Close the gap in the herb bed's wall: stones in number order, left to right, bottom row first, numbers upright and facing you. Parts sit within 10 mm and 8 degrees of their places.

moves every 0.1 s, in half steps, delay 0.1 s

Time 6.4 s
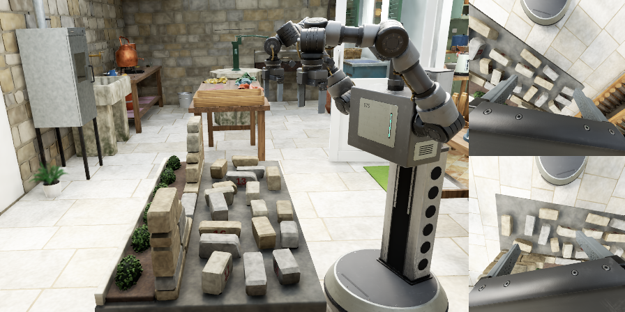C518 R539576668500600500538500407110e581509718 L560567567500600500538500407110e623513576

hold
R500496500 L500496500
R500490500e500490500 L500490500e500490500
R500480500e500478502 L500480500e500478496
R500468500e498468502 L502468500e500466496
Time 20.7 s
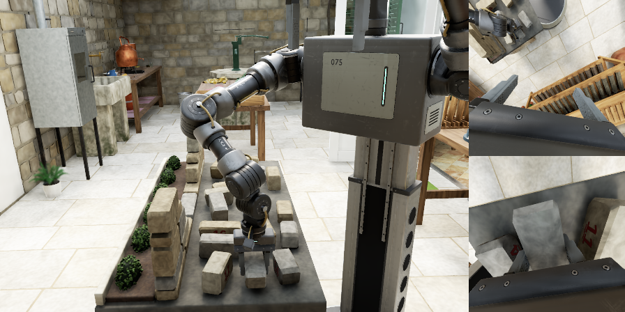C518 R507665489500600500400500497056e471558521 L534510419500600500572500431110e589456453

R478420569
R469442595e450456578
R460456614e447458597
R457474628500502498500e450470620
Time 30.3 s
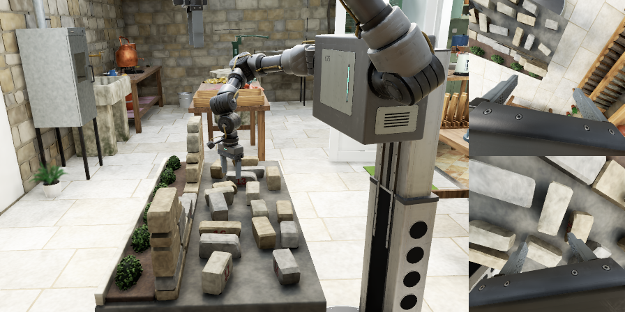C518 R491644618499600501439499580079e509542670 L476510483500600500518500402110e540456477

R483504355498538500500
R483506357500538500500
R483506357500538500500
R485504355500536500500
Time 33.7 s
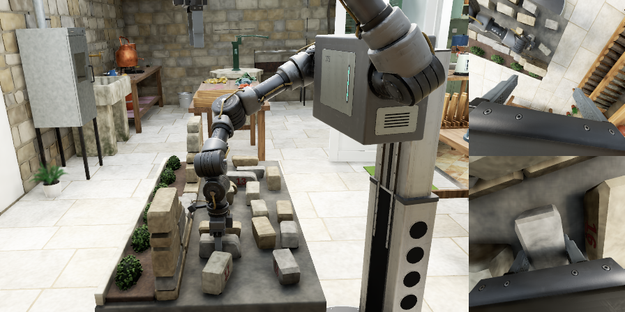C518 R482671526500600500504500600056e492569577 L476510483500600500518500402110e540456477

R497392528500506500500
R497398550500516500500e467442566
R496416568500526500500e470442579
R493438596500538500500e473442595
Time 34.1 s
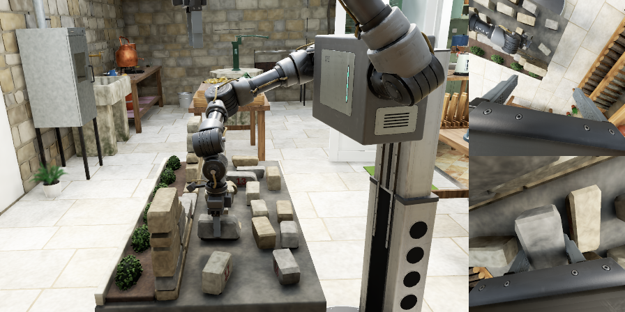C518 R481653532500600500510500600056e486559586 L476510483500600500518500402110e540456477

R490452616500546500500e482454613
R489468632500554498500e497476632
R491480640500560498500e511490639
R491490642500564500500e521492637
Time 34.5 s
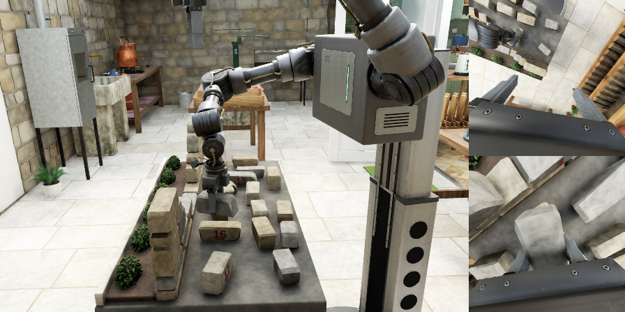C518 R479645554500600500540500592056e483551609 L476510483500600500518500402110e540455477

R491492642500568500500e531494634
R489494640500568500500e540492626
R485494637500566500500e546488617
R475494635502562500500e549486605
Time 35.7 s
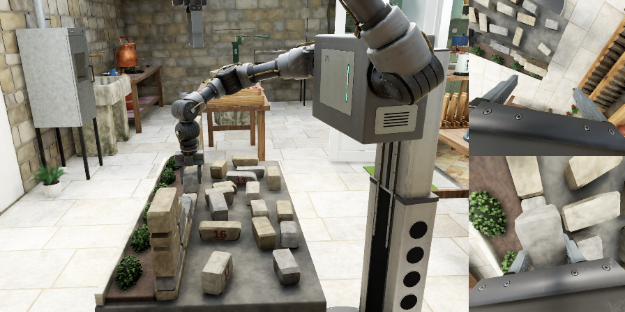C518 R450650614501600500600499501056e493552645 L476510483500600500518500402110e540455477

R494526498500500502500
R502506498
hold
hold
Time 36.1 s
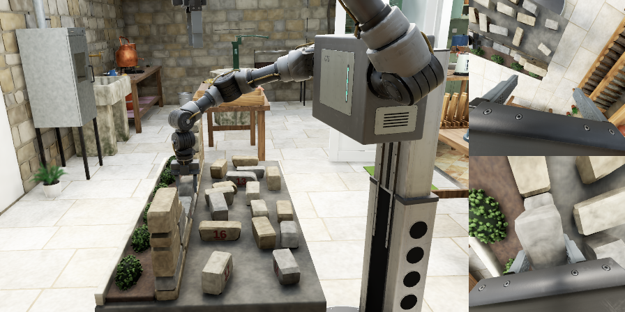C518 R447658614500600500600500499056e492557640 L476510483500600500518500402110e540456477

hold
R502492498
hold
hold
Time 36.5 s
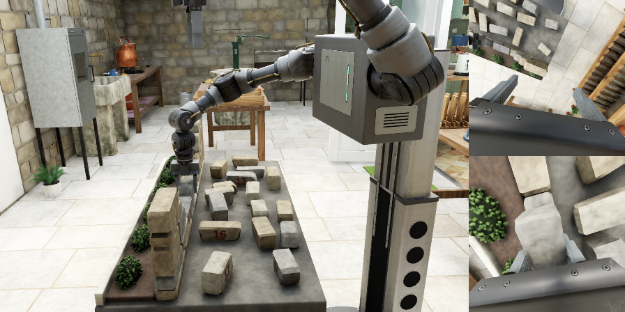C518 R447657613500600500600500500056e492557640 L476510483500600500518500402110e540456477

R504490498
hold
hold
hold
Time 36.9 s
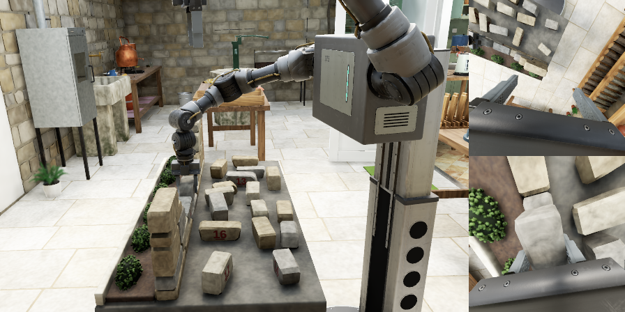C518 R447657613500600500600500500056e492557640 L476510483500600500518500402110e540456477

hold
R500504492
R499514484
R499520476
R499516478500500500500
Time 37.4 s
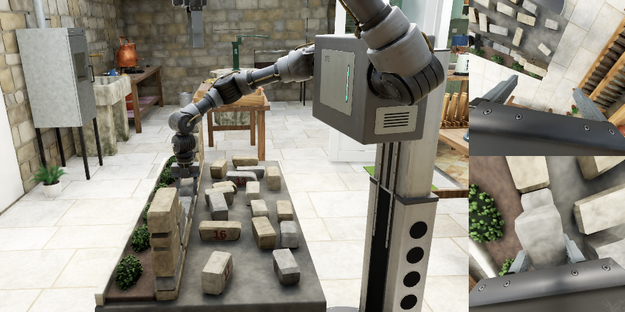C518 R447660611500600500600500500056e492558638 L476510483500600500518500402110e540456477

R501510484
R500508494500500500520
R502502498
hold
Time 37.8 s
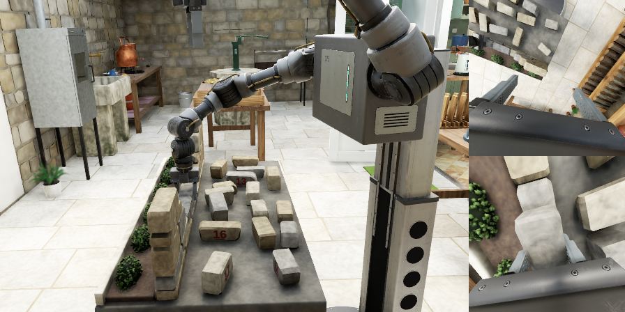C518 R447664609500600500600500500056e491561634 L476510483500600500518500402110e540456477

R502502500
hold
hold
hold
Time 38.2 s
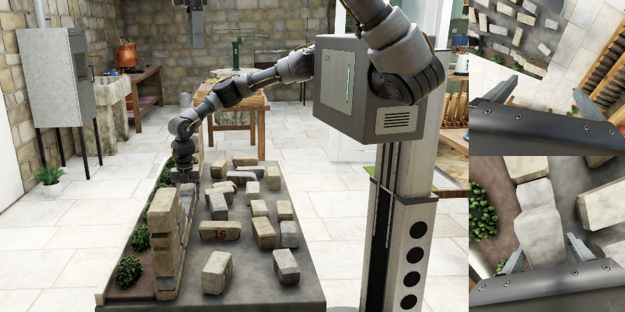C518 R447664609500600500600500500076e491561634 L476510483500600500518500402110e540456477

hold
hold
hold
hold
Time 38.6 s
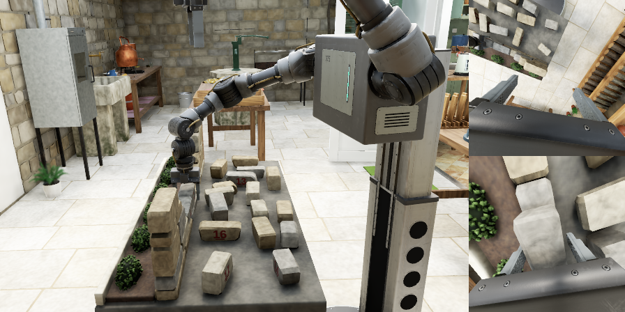C518 R447664609500600500600500500076e491561634 L476510483500600500518500402110e540456477

hold
hold
R500500500
R498500500
hold
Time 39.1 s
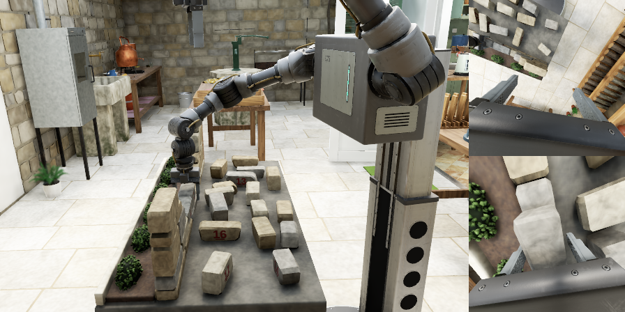C518 R447664609500600500600500500076e491561634 L476510483500600500518500402110e540456477

hold
hold
R500476500
R502446502
R502412504
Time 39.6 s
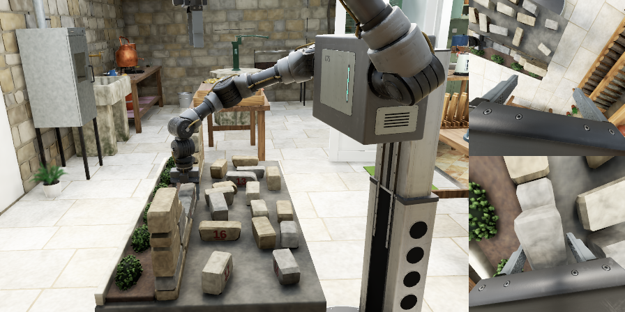C518 R447663609500600500600500500076e491561635 L476510483500600500518500402110e540456477

R506392506500502500503
R521400523500504500500
R540428544
R563468569500506498500e544472584
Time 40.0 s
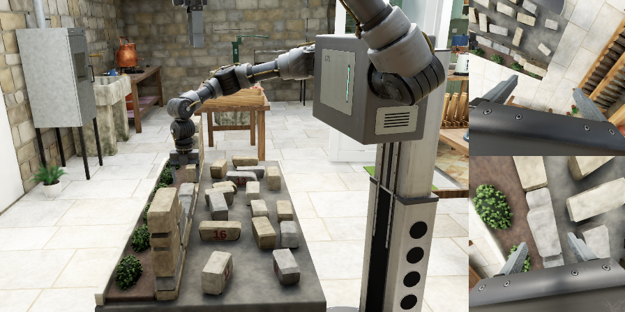C518 R448643611500600500600500499079e492550645 L476510483500600500518500402110e540456477

R578498588500508498500
R587516601500508500500
R589522605498508500500
R585524608498508500500
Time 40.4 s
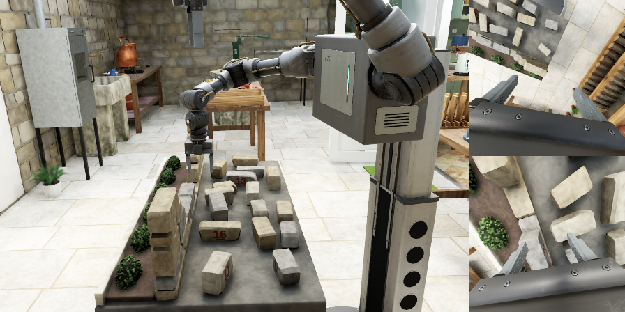C518 R463641627500600500600500494079e504546663 L476510483500600500518500402110e540456477

R574524614500510500500
R550524623500510500500
R527524632500510498500
R507522637500508498500
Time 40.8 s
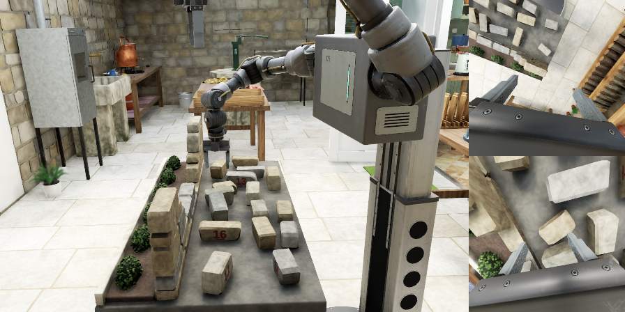C518 R477646651499600500599501487079e522545680 L477510483500600500518500402110e540456477

R497522636500508500500
R493522638500508502500e510500507
R493520634502508500500
R492516618502506500500
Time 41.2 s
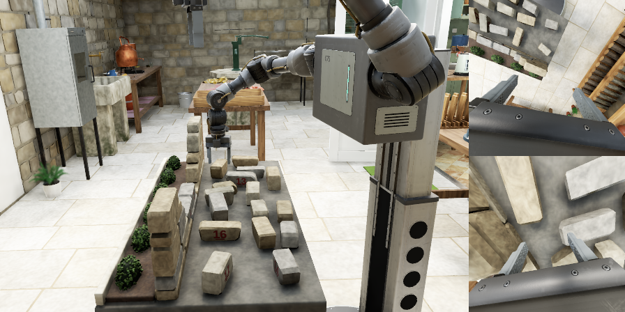C518 R478650676500600499598500482079e527545683 L476510483500600500518500402110e540456477

R493514592
R495510562502502502500
R496504536
R499500514
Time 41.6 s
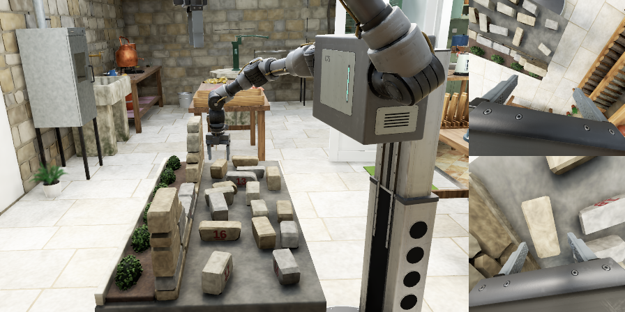C518 R476654699500600499598500479079e524549680 L476510483500600500518500402110e540456477

R500500504500500500500
hold
hold
R500500498
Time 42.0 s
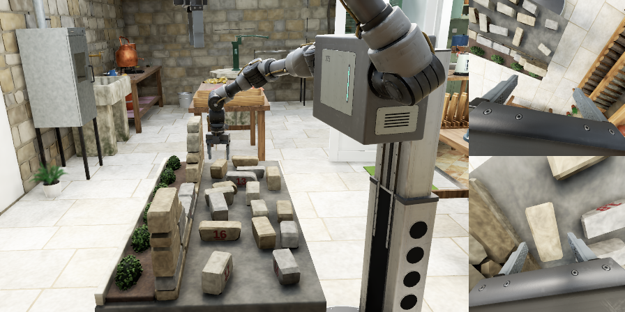C518 R476654702500600500598500478079e523549680 L476510483500600500518500402110e540456477

R500510498
R500530496
R498546496
R498552498
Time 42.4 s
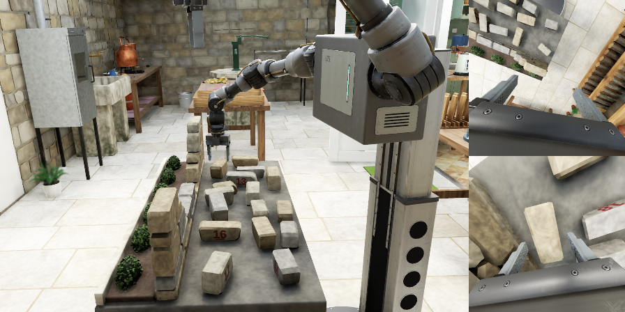C518 R476657701500600500598500478079e522551679 L476510483500600500518500402110e540456477

R498552498
R500550500
R502540500502498500465
R500522500
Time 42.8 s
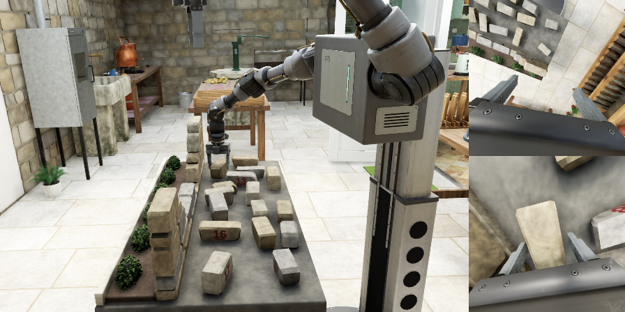C518 R476667701500600499598500478079e519560673 L476510483500600500518500402110e540456477

R500508500500500500500
hold
hold
hold
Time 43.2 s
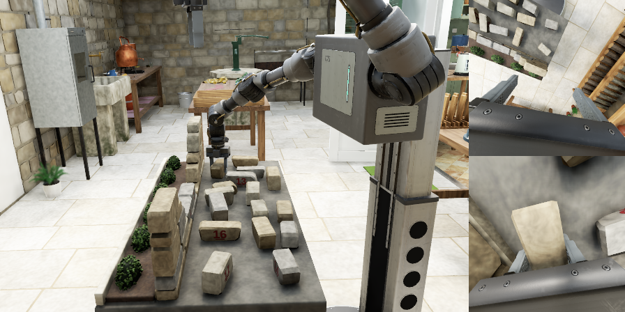C518 R476670701500600500598500479056e517563670 L476510483500600500518500402110e540456477

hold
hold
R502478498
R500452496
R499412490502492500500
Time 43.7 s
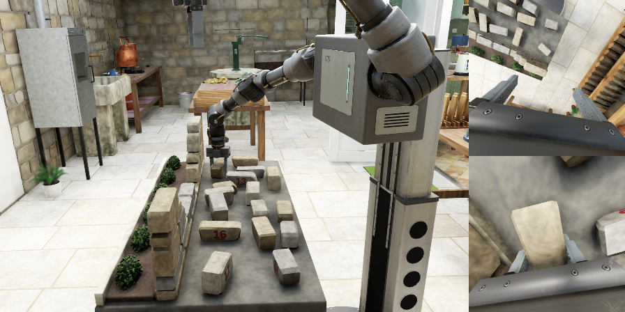C518 R476670700500600500598500479056e518562671 L476510483500600500518500402110e540456477

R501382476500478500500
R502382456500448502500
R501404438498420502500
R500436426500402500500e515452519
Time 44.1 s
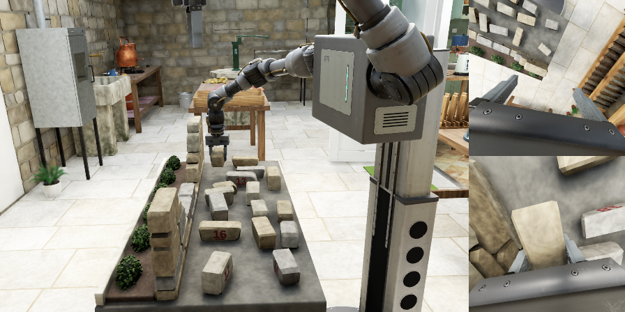C518 R476652697500600500600500496056e525547682 L476510483500600500518500402110e540456477

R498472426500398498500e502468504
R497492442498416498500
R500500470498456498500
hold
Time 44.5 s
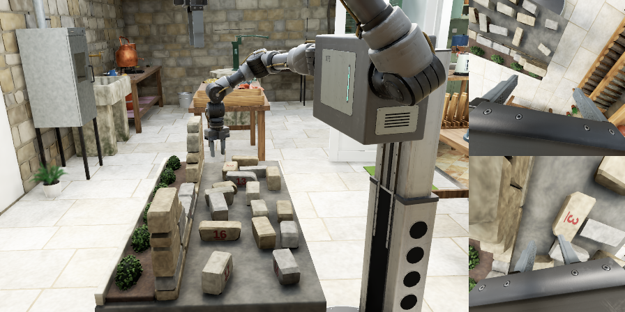C518 R476643684500600501584500554044e527540684 L477510482500600500518500402110e540456477

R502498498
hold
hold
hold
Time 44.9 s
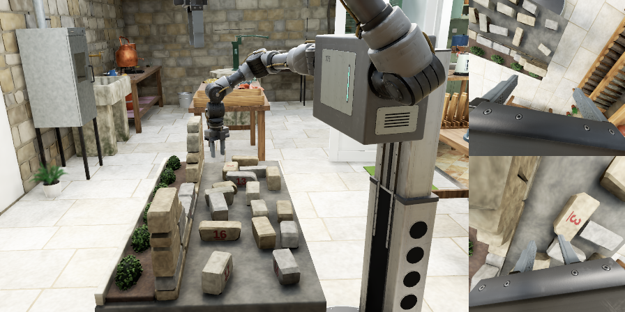C518 R476643681500600500578499563044e527539684 L477510483500600500518500402110e540456477

R513506521500518500526
R530514544500540500500
R545522568500570500500
R554526581500592502527
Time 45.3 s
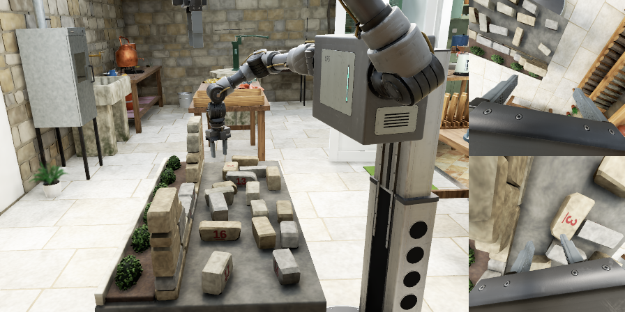C518 R479644685501600500585499553059e529540685 L476510483500600500518500402110e540456477

R554526583500592502500
R548522575500574500500
R533516552500542500500
R520508531502516500500
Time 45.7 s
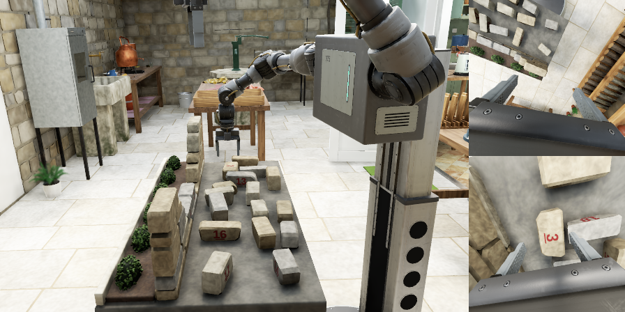C518 R488649700500600500600500501086e536542688 L477510483500600500518500402110e540456477

R507502510
R504500502500500500500
hold
R500500500
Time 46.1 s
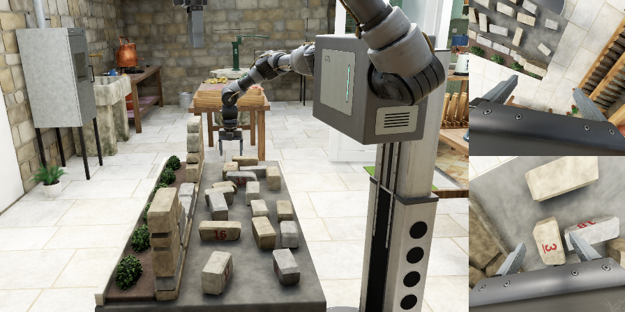C518 R492651706500600500599500488086e537542689 L476510483500600500518500402110e540456477

hold
R498512500
R498534500
R498552500
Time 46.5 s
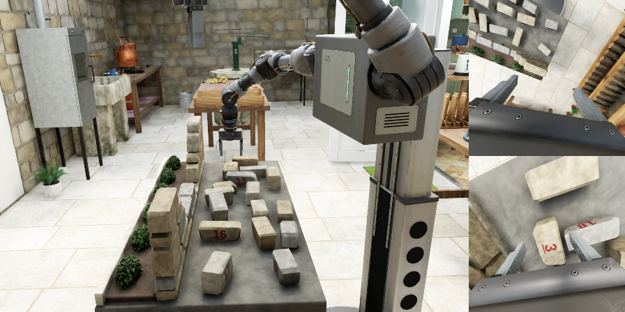C518 R492651706500600500599500488086e537543689 L476510483500600500518500402110e540456477

R500558500
R500552500502500500500
R500540500
R500526500500500500466
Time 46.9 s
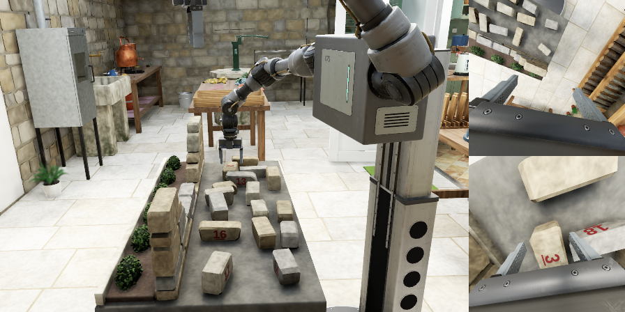C518 R491661706500600500599500488086e532550685 L476510483500600500518500402110e540456477

R500512498
R496504500
R490500499
R482500501
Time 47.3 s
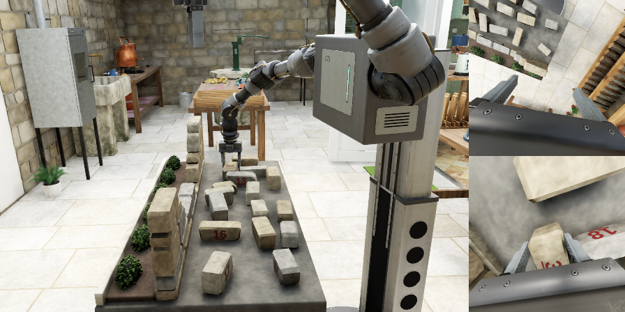C518 R491666706500600500599500488066e531553683 L476510483500600500518500402110e540456477

R474500503
R472500503
R476500501500502500500
R482500501500502500521
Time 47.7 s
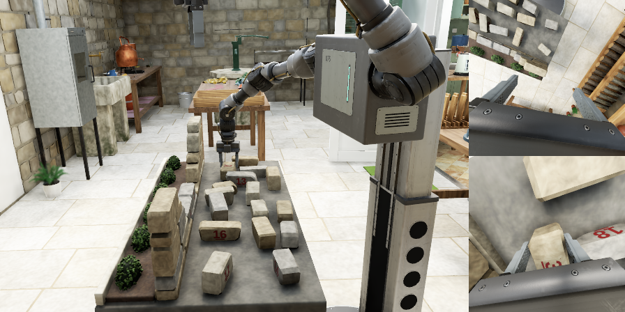C518 R488666706500600500599500488065e528555681 L477510483500600500518500402110e540456477

hold
hold
hold
hold
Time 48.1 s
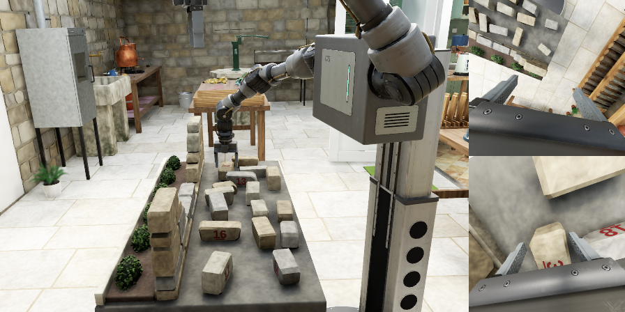C518 R485666706500600501599500488086e526556679 L476510483500600500518500402110e540456477

hold
R499500490
R497500472
R496500458e502480506
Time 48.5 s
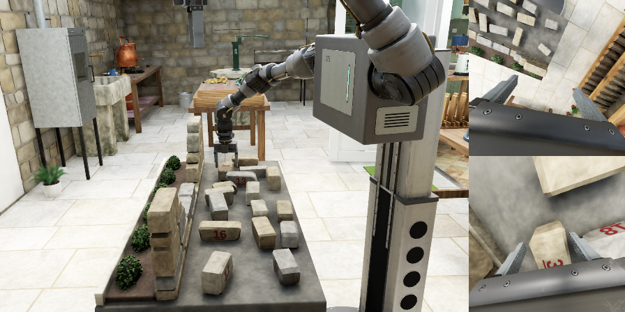C518 R485666706500600500599500488086e526556679 L476510483500600500518500402110e540456477

R496498454e502482506
R496500462
R499500476
R499500490
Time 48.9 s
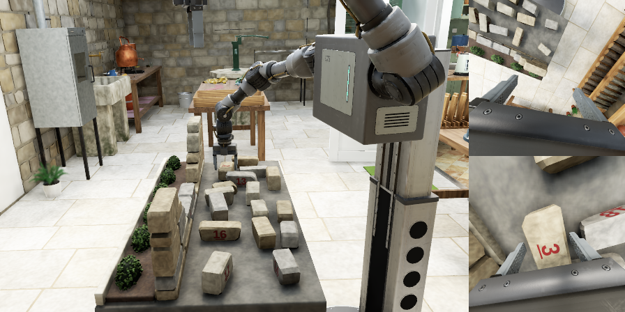C518 R484666697500600501599500488086e526553681 L476510483500600500518500402110e540456477

hold
hold
hold
R500500498500500500468
hold
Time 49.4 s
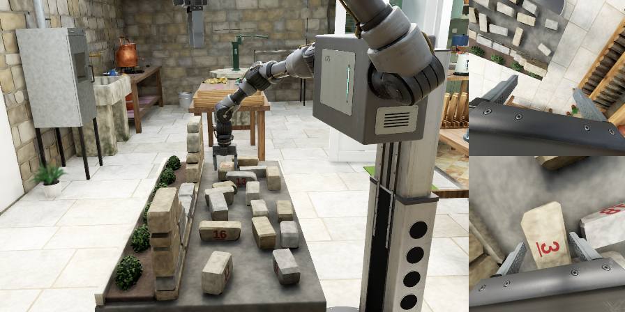C518 R484666696500600500599500488086e526553681 L476510483500600500518500402110e540456477

R500500498
hold
hold
hold
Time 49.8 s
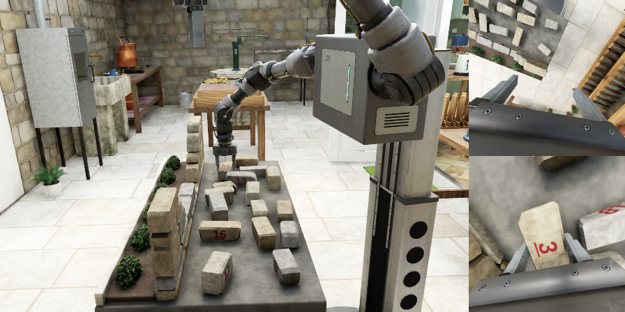C518 R485667696501600500599499488067e526553681 L476510483500600500518500402110e540456477

hold
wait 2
Re510508503
Re516514503
Re518518503
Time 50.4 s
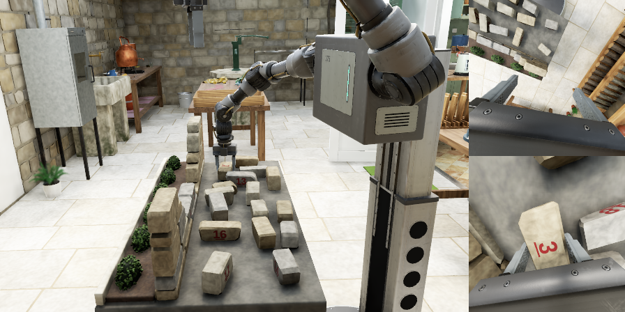C518 R484667696501600500599499488067e526553681 L476510483500600500518500402110e540456477

Re516518503
Re516518503
Re516518501
Re516520501
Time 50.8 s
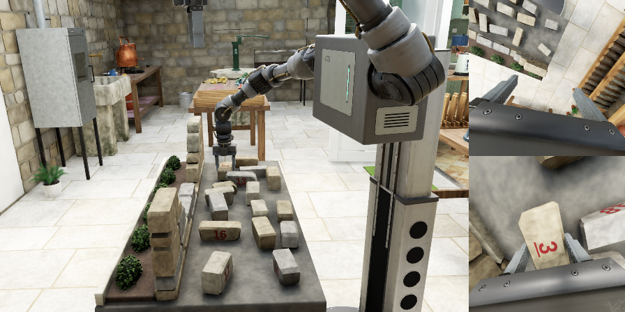C518 R484667696501600501599499488067e529557681 L476510483500600500518500402110e540456477

Re516520499
Re514520499
Re512520497
Re512522497
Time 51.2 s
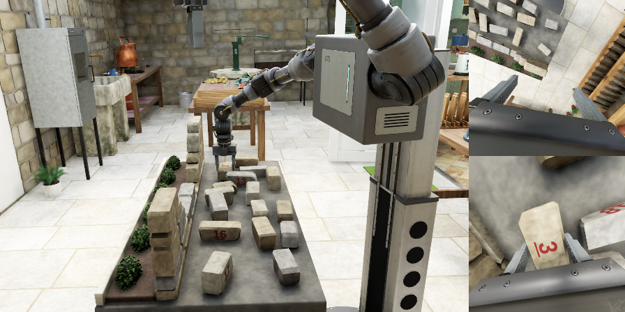C518 R484667696501600501599499488067e531562681 L476510483500600500518500402110e540456477

Re512520497
Re512520497
R500484500
R500460500498500502500
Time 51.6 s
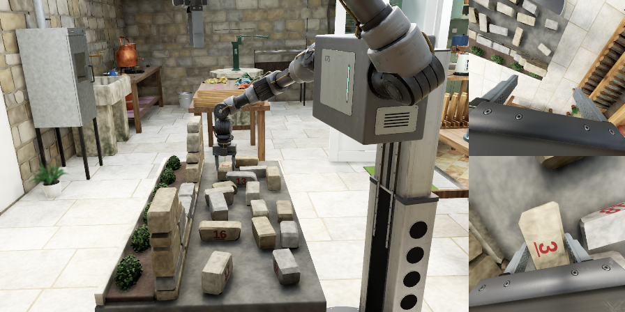C518 R484667696501600501599499488067e534566680 L476510483500600500518500402110e540456477

R498436502498502504500
R502424500500504502500
R502416500502512502500
R500422502500522500500
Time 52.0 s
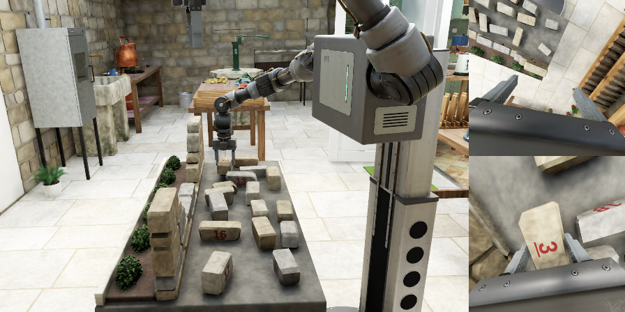C518 R484658696500600499599500486067e537561684 L476510484500600500518500402110e540456477

R496436504500534502500
R494454506500546502500
R496466508498552506500
R496476508496556508500
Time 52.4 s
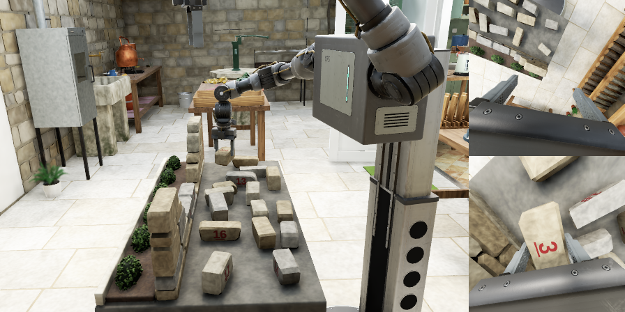C518 R483646697499600500593501464067e540554687 L476510483500600500518500402110e540456477

R498480508497556510500e520500509
R494484506495558510500e520500507
R496488504493558510500e520494509
R494488506493558512500e521488511
